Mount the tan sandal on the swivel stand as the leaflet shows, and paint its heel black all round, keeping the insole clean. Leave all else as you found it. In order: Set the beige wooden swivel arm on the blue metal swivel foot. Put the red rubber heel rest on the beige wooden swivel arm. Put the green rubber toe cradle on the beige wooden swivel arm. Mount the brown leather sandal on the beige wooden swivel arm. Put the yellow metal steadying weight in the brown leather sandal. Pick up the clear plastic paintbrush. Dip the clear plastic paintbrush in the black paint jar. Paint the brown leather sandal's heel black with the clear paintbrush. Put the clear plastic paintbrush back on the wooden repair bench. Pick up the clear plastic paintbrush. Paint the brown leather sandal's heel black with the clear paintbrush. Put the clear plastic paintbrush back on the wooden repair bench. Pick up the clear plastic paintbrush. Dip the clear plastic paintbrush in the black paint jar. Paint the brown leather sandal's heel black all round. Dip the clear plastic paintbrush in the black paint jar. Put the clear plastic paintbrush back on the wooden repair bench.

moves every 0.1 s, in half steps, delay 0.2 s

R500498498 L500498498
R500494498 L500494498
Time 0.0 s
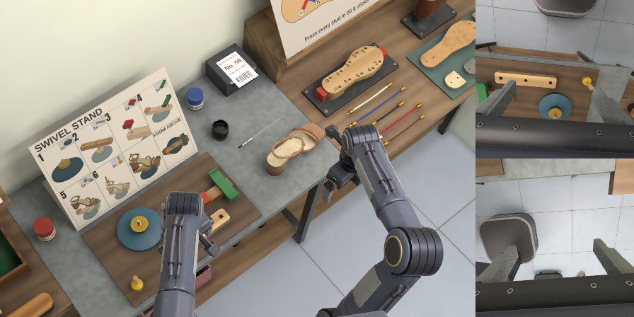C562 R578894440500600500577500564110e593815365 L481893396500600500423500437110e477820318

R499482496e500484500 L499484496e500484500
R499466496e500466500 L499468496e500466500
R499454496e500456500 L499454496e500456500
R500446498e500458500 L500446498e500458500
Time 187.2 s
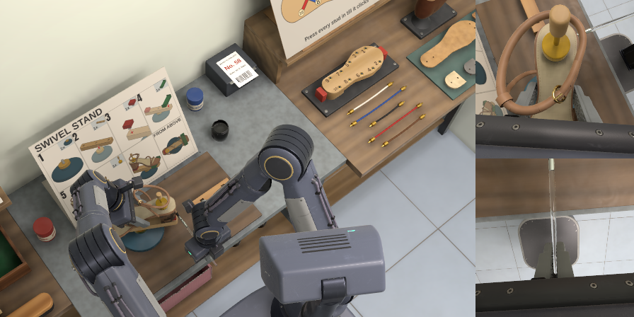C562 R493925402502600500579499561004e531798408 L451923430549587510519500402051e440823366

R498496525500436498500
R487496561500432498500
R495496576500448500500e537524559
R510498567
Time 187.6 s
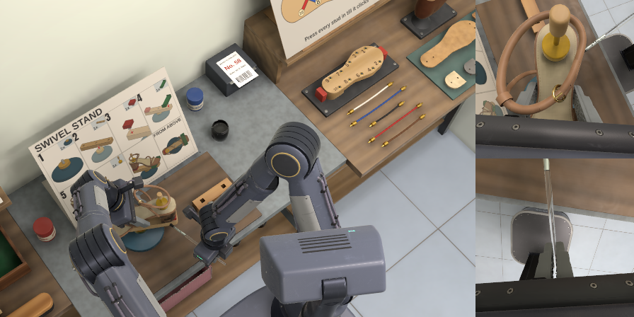C562 R497924403500600500557500582004e535798412 L451923430549587510519501402051e440823365

R517498544
R513498522502502500500
R511500506
R514500502
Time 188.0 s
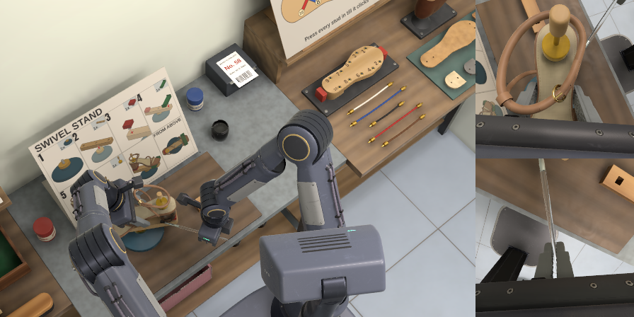C562 R497924416500600499534501594005e543802421 L451923431549587510520500402051e440823365

R516500502
R515500504
R515500504
R517500504
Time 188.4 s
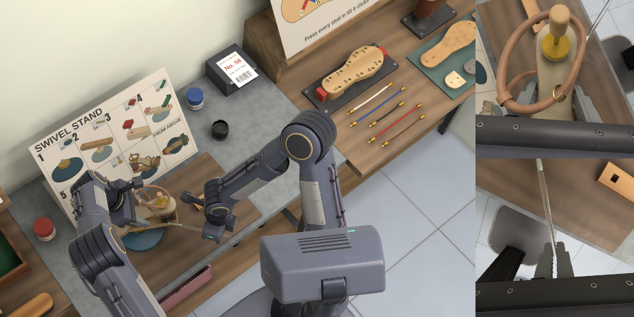C562 R499924417501600500533500594005e544801421 L451923431549587510520500402051e440823365

R519500517502494500500
R524502541502478500500
R523502569500460502500
R519500588500444500500
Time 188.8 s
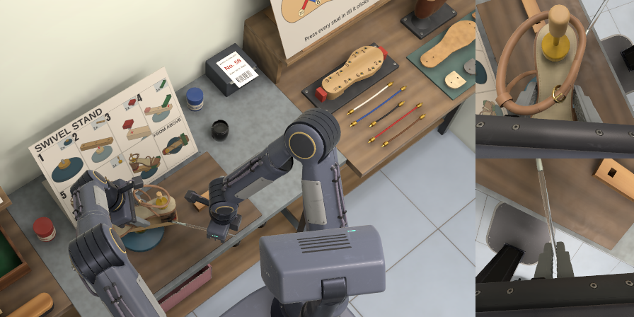C562 R503925419501600500531500595005e546801421 L451923431549587511520500402051e440823365

R512496541502466500500
R500492447502516500500
R494492430502536502500
R498494488502520500500
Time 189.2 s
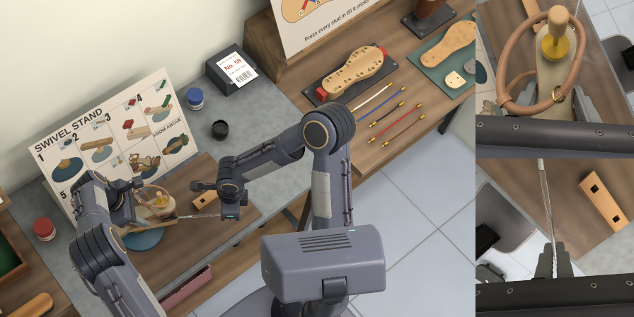C562 R507925431501600499498501600005e554804427 L451923431549587510520500402051e440823365

R504498538500496500500
R506500552500480500500
R504500556500470500500
R502500564500462500500
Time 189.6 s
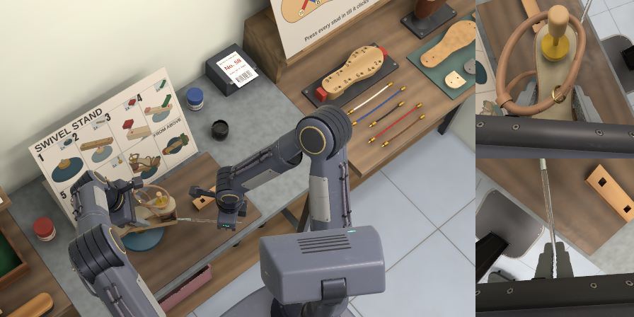C562 R506924427501600500510500600005e552802424 L451923431549587510520500402051e440823365

R495500572502458502500
R487500577502454502500
R480500582502448500500
R468500582502446502500
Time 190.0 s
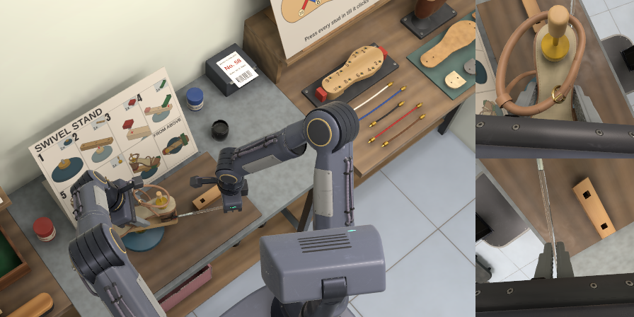C562 R506924439501600499481501598005e557807430 L451923431549587511520500402051e440823365

R457500579502446502500
R449500576502444502500
R438500572500442502500
R425500566501438504500e465568538
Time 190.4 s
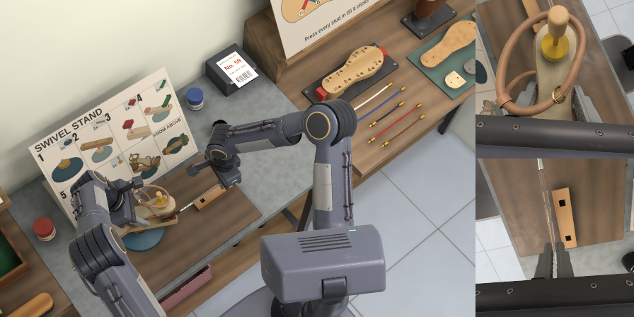C562 R501925456501600500442501582005e557815438 L451923431549587510520500402051e440823365

R411500556501436504500
R402500547502432502500
R434500534500452502500
R502500526500490502500
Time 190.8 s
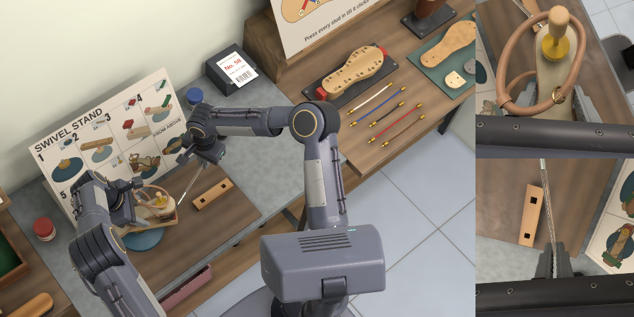C562 R487925471501600500412501547005e550828445 L451923430549587510520500402051e440823365

R548496521495532491500
R565488518485564468500
R538486512478568461500
R494488501479548469500
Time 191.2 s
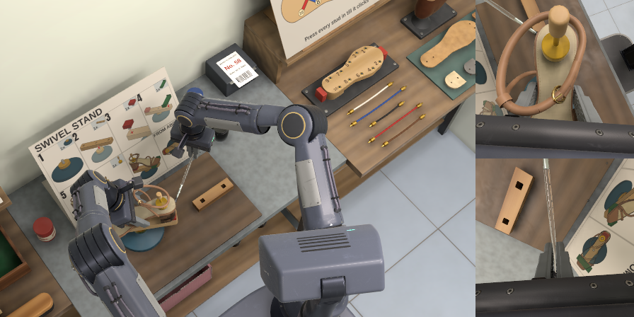C562 R484925478503600499407503536004e546834447 L451923430549587510519501402051e440823365

R469492493482532474500
R462492490483526478500
R473494492485520484500
R485496492493512491500
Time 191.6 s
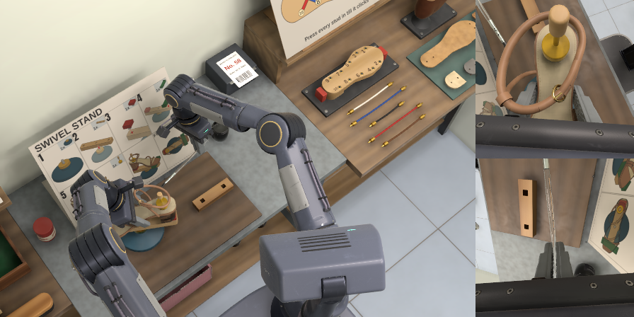C562 R485923480522595479431531565004e532844446 L451923430549586510519500402051e440823365

R495498495497504496500
hold
hold
R503500495502500502500
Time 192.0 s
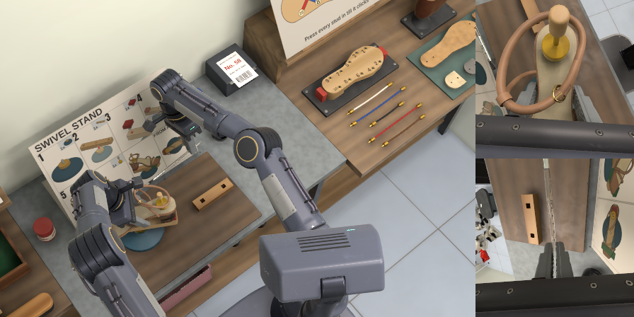C562 R481922479527591470440541569004e522854443 L451923430549586510519500402051e440823365

R504506489509498507500
R509510478514498514500
R512512470517500516500
R509512468519500517500
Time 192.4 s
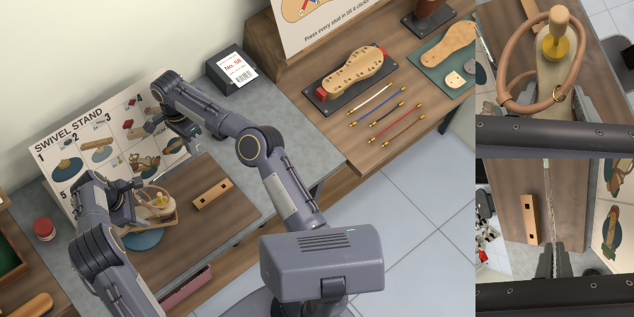C562 R481923478526593472439538570004e524851444 L451923430549586510519500402051e440823365

R508514471519498517500
R510514470519498517500e549458501
R510508470521498519500
R510502470524498523500
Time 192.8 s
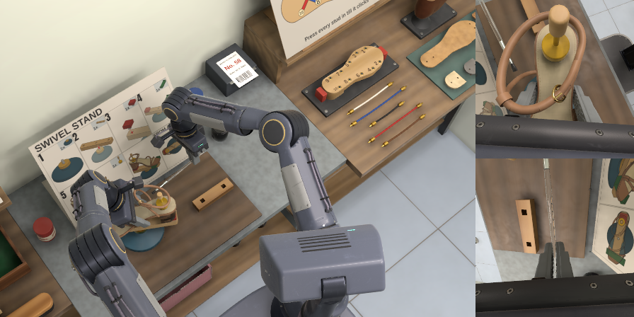C562 R483926472515598485435521573004e537837445 L451923430549587510519500402051e440823365

R519498465517498518500
R533498461
R530498473
R521500489 L500500500
